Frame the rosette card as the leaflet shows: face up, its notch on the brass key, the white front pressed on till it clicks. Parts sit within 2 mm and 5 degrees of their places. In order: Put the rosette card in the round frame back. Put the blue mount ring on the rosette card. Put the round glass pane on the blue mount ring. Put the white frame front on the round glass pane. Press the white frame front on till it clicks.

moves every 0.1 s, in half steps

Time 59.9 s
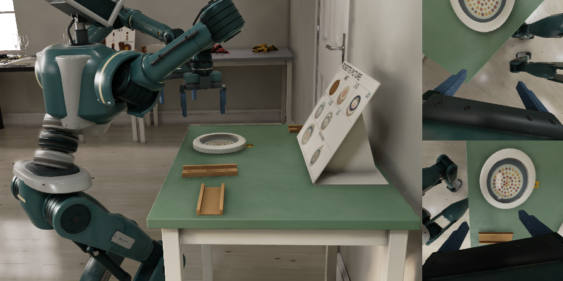C518 R491588591500600499597500523110e506515521 L469588644500600500409500459110e412513687

hold
hold
hold
hold
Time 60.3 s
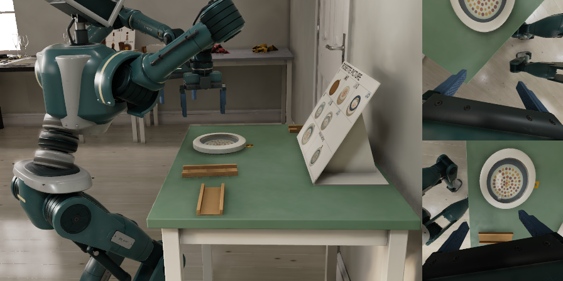C518 R491588591500600499597500523110e506515521 L469588644500600500409500459110e412513687

done
